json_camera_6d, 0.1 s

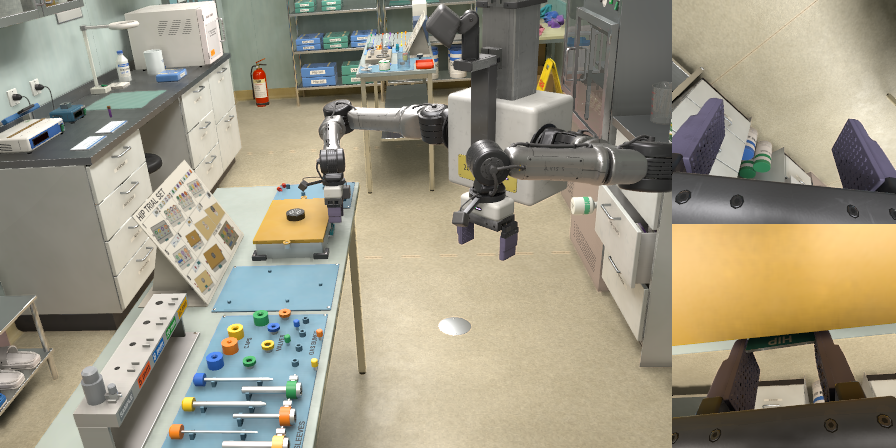R 1 -26 1989, 6 94 34, 11 -35 93, 49. L 302 40 1299, 8 91 42, -62 -28 73, 94. Base. Camera 864, -8 -91 -42
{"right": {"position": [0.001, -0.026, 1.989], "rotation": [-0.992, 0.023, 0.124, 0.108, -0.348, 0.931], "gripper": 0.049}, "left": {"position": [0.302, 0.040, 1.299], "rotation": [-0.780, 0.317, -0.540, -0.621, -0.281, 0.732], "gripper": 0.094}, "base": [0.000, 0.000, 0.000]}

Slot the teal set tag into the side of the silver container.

{"right": {"position": [0.001, -0.020, 1.992], "rotation": [-0.993, 0.007, 0.116, 0.107, -0.342, 0.933], "gripper": 0.038}, "left": {"position": [0.302, 0.040, 1.299], "rotation": [-0.779, 0.317, -0.540, -0.621, -0.281, 0.732], "gripper": 0.094}, "base": [0.000, 0.000, 0.000]}
